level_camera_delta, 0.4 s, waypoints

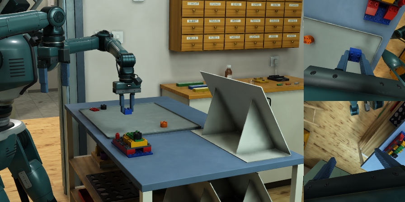R -297 217 1229, 0 100 0, 33 0 95, 110. L -104 396 1668, 0 100 1, -92 0 -39, 30. Base. Camera 503, 0 21 98, 100 0 0

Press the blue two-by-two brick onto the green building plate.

R500500500500500500500 L525500345499498500491
